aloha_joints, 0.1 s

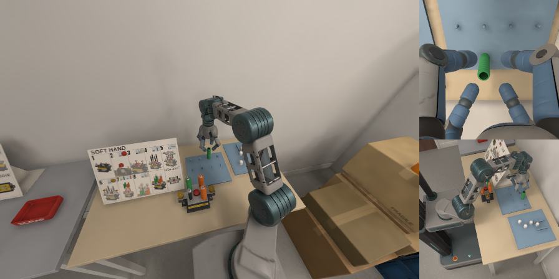R joints 34 -53 29 81 -1 70 -28, 612 53 165, 0 0 -100, 68 74 0, 50, tips 0 -35 157, 34 0 157, 0 34 157, -35 0 157. Torso joints 588. Base. Camera 23 148 748, 74 -13 -67, -17 -99 0
[0.589, -0.923, 0.503, 1.422, -0.013, 1.219, -0.480, 0.31, 0.000, -0.035, 0.157, 0.034, 0.000, 0.157, 0.000, 0.034, 0.157, -0.035, 0.000, 0.157, 0.588, 0.000, 0.000, 0.000]

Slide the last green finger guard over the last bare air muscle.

[0.556, -0.850, 0.599, 1.336, -0.001, 1.199, -0.530, 0.31, 0.000, -0.035, 0.157, 0.034, 0.000, 0.157, 0.000, 0.035, 0.157, -0.035, 0.000, 0.158, 0.588, 0.000, 0.000, 0.000]
